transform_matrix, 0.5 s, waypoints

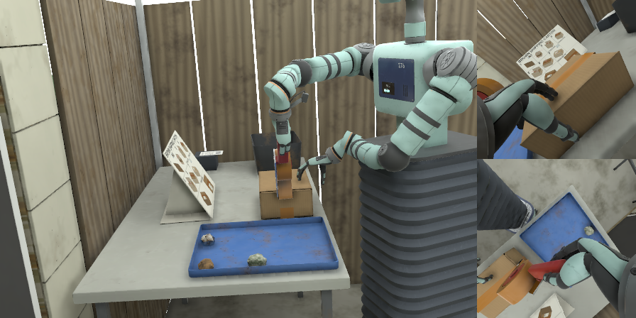R 471 -14 306, -25 -77 -59, 21 55 -81, 17, tips 14 23 105, 18 52 105, 4 53 105. L 280 -224 106, 19 -24 -95, -86 43 -28, 74, tips 13 4 105, 18 -82 105, 3 -81 105. Base. Camera 1050 1362 660, -29 -92 -25, -94 32 -8
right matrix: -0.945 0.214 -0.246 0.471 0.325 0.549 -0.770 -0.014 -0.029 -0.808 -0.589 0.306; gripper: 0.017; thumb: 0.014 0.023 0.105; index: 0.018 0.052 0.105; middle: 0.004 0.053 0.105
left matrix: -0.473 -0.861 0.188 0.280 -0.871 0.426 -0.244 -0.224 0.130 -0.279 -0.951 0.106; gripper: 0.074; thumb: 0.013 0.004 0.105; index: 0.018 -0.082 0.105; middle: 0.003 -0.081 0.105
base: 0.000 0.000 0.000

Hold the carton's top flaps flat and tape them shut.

right matrix: -0.949 0.169 -0.265 0.471 0.313 0.425 -0.849 -0.016 -0.031 -0.889 -0.456 0.292; gripper: 0.003; thumb: 0.016 0.048 0.095; index: 0.017 0.036 0.100; middle: 0.004 0.046 0.102
left matrix: -0.476 -0.866 0.151 0.278 -0.869 0.436 -0.235 -0.226 0.138 -0.243 -0.960 0.096; gripper: 0.059; index: 0.017 -0.082 0.106; middle: 0.005 -0.066 0.106
